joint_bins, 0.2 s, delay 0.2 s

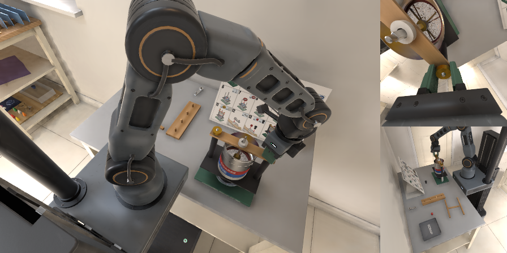R joints 55 11 115 -1 54 -117, 281 -321 257, -1 0 -100, 88 -47 0, 28. Torso joints 509. Base. Camera -100 -217 741, 57 25 -78, 45 -89 5

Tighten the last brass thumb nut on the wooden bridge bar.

129 127 129 129 126 216 0 128 128 128 128
